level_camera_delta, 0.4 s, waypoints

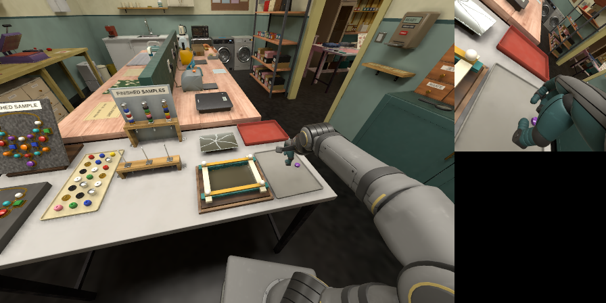R 225 418 412, -1 100 0, 15 0 99, 18, tips 14 18 90, 14 60 92, 5 36 62. Base. Head 8 42. Camera 528, 0 68 74, 100 0 0

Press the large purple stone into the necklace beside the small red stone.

R594571558501508499501t500500500i500500500m500500500 B500500500
